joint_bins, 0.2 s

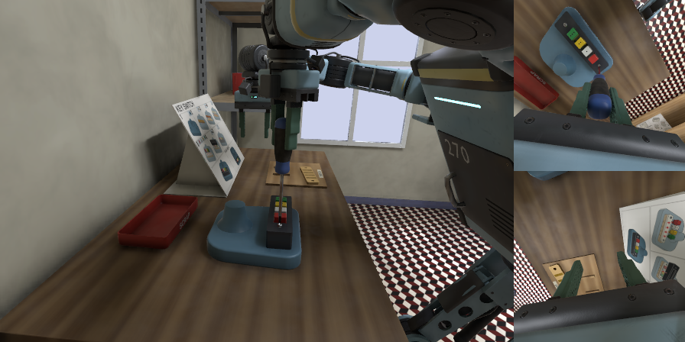R joints 126 40 -91 83 -83 96 -47, 575 -257 183, -1 0 -100, 100 1 -1, 58. L joints 140 26 -98 96 112 -90 106, 487 94 243, 0 0 -100, -61 79 1, 29. Torso joints 406. Base. Camera 487 644 364, 8 -95 -31, -100 -9 2

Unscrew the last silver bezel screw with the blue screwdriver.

128 128 128 128 128 128 128 135 122 129 137 128 123 123 42 0 128 128 128 128
